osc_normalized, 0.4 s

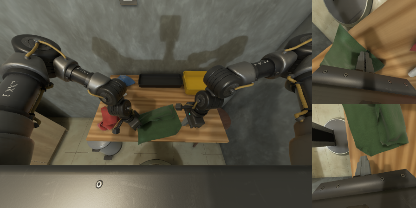R 357 -147 91, 0 21 -98, 99 15 4, 0. L 368 106 28, 3 -21 -98, 73 67 -12, 2. Base. Head 0 55. Camera 122 0 602, 57 0 -82, 0 -100 0

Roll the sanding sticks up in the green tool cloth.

[0.000, 0.000, 0.000, 0.000, 0.000, 0.000, 1.00, -0.004, 0.000, -0.002, 0.001, 0.028, 0.010, 0.64, 0.000, 0.000, 0.000, 0.000, 0.000]
